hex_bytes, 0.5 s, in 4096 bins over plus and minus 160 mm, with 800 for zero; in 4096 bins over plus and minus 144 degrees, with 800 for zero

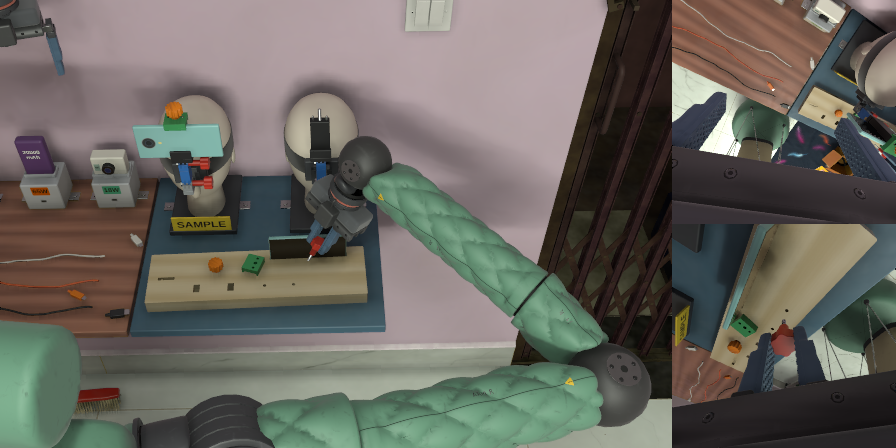R -40 1046 941, -39 92 -1, 68 28 -68, 20. L -524 748 1052, 0 100 0, 96 0 27, 110. Camera 1184, -1 73 69, 100 1 0

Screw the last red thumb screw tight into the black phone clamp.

9EE7C951293E6D87F3FF8801803801800800801000
